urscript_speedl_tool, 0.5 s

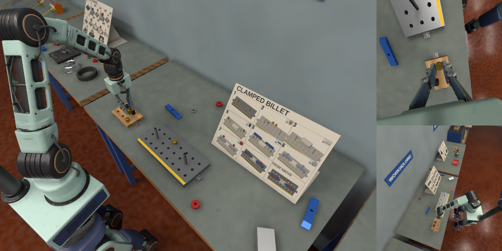R -344 747 842, 0 100 1, -74 1 -67, 20. Base. Camera 869, -5 73 69, 100 7 0

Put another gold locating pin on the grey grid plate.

speedl(in_tool([0.216, -0.026, -0.090, 0.00, 0.00, 0.00]), a=5)
rq_move(255)
set_base([0.000, 0.000, 0.000])
